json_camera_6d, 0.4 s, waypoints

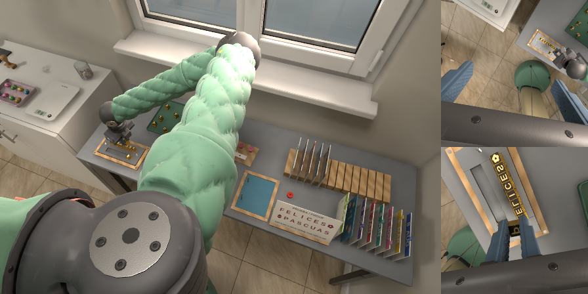R -401 -28 1115, -12 42 90, 55 -73 41, 15. L -701 -378 694, 4 52 85, 100 4 -7, 110. Base. Camera 1783, -4 -52 -85
{"right": {"position": [-0.401, -0.028, 1.115], "rotation": [-0.828, -0.543, 0.141, 0.548, -0.729, 0.411], "gripper": 0.015}, "left": {"position": [-0.701, -0.378, 0.694], "rotation": [0.069, -0.853, 0.517, 0.997, 0.037, -0.072], "gripper": 0.110}, "base": [0.000, 0.000, 0.000]}

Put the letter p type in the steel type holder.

{"right": {"position": [-0.422, 0.015, 1.135], "rotation": [-0.917, -0.396, 0.058, 0.376, -0.802, 0.464], "gripper": 0.000}, "left": {"position": [-0.701, -0.378, 0.694], "rotation": [0.069, -0.854, 0.516, 0.997, 0.037, -0.072], "gripper": 0.110}, "base": [0.000, 0.000, 0.000]}
